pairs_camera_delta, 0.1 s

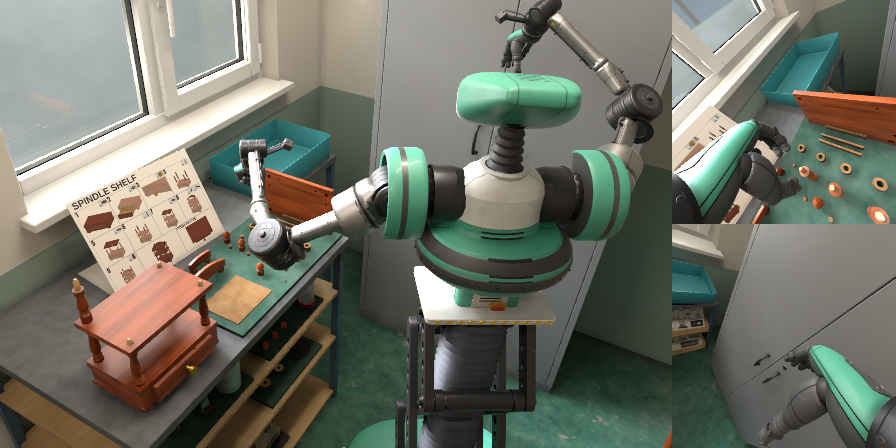R 494 -434 1609, -4 82 57, -3 -57 82, 96, tips 15 -12 123, 21 106 124, 4 106 125, -13 107 122, -28 104 102. L -228 -98 1692, 9 80 59, 40 51 -76, 38, tips 15 -21 124, 24 -74 125, 6 -74 125, -10 -40 66, -21 -39 59. Base. Camera 1112, 3 -82 -57

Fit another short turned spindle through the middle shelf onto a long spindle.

R: position x=+0 y=+0 z=+0 | L: position x=-6 y=+31 z=+30 rotation rx=-1.1 ry=-4.0 rz=+3.9 grip=-6 thumb thumb_x=+0 thumb_y=-5 thumb_z=+0 index index_x=+0 index_y=+3 index_z=+0 middle middle_x=+0 middle_y=+4 middle_z=-1 ring ring_x=+0 ring_y=+0 ring_z=-1 little little_x=+0 little_y=+0 little_z=-1 | base forward=+0 left=+0 turn_left=+0.0
